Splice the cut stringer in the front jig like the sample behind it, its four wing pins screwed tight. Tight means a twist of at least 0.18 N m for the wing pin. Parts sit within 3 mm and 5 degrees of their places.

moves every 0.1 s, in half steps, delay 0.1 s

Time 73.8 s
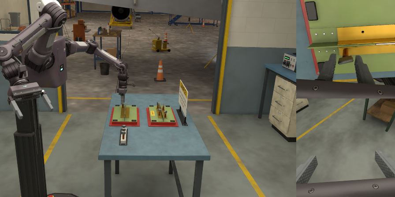C518 R397599510558560444431499427110e393513593 L456690804500600500500500400035e394579804

L498498499500396500500
L500498497500396500500
L497500500502396501500
L497500500502396501500
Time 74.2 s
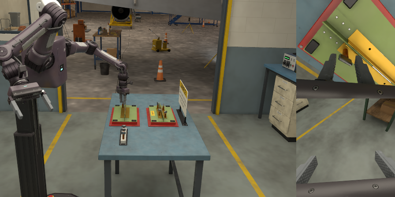C518 R397599510558560444431499427110e393513593 L456690804500600500572500430035e393581804

L498498499500396500500
L497498500501396498500
L497498500500396500500e498502499
L497498500500396500500
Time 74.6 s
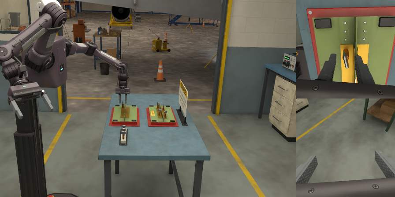C518 R397599510558560444431499427110e393513593 L456690804500600500600500503035e392583804

L498498499500396500500
L498500499500396500500
L498498499500396500500
L497498498500396500500
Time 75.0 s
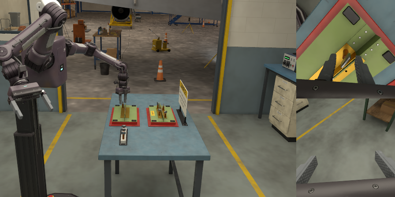C518 R397599510558560444431499427110e393513593 L456689804500600500559500581035e391585805

L497500500500396500500
L497500500500396500500e504504498
L498498499500394500500
L498498499500394500500
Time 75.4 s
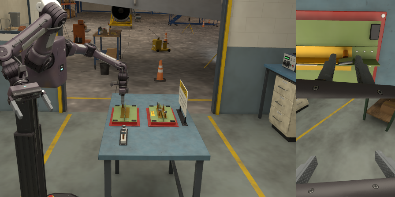C518 R396599510558560444431499427110e393513593 L456690804500600500493500600035e390585805

L497498500500396500500
L498498499500396500500
L498498499500396500500
L497500500500420500500
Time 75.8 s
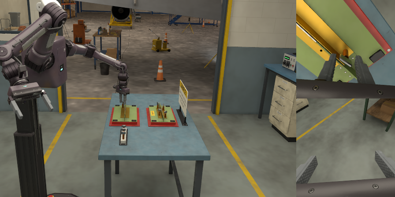C518 R397599510558560444431499427110e393513593 L456689804500600500423500564035e390587804

L497498500500462500500
hold
L498498499
hold
L497498500500500500471
hold
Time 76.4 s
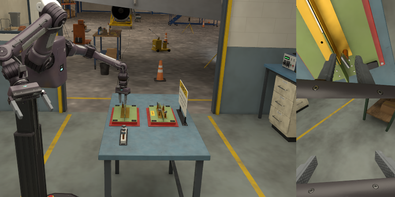C518 R397599510558560444431499427110e393513593 L456690804500600500409500541035e389588804

hold
hold
hold
L497500500
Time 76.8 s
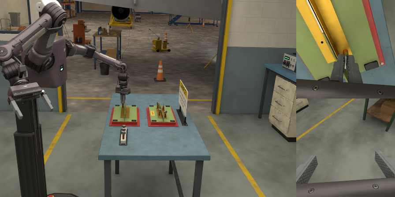C518 R397599510558560444431499427110e393513593 L456689804500600500409500541006e389588804

hold
hold
L497500500500524500500e508492499
L497500500500568500500
L497500500500596500500
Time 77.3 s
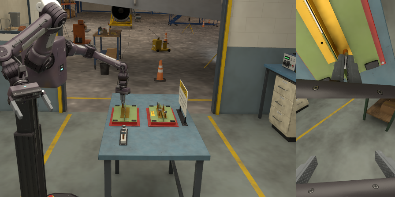C518 R396599510558560444431499427110e393513593 L456689804500600500412500548005e390587804

L497500500500602500500
L497500500500604500500
L497500500500604500500
L498500499500604500500
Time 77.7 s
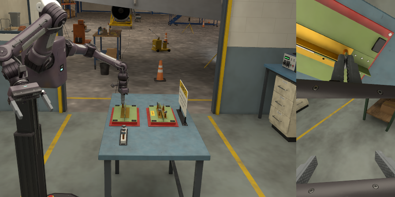C518 R397599510558560444431499427110e393513593 L456689804500600500470500595005e390586805

L498498499500606500500
L498498499500606500500e510490497
L498498499500604500500
L498498499500604500500
